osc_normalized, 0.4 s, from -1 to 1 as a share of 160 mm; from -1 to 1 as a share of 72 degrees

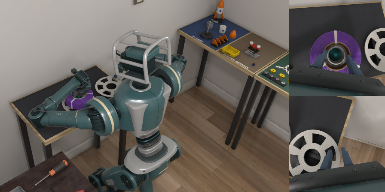R 479 -235 47, 33 20 -92, 51 -86 0, 29. L 444 71 77, 41 -16 -90, -37 -93 0, 60. Base. Camera -834 882 1393, 52 -55 -66, -68 -73 8

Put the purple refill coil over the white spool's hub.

[-0.003, 0.003, -0.065, 0.000, 0.000, 0.000, 0.48, 0.000, 0.002, 0.004, -0.001, -0.001, -0.007, 0.04, 0.000, 0.000, 0.000]
